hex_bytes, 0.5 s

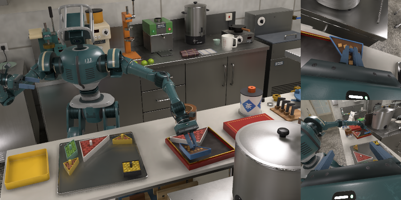R -638 623 1585, 97 24 9, 11 -10 -99, 110. L 161 914 1375, 29 67 -68, -92 -1 -40, 13. Base. Camera 1008, -2 43 90, 100 6 0

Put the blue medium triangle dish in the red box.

8008008008008008000007AA7D6841807808808FF3800800800
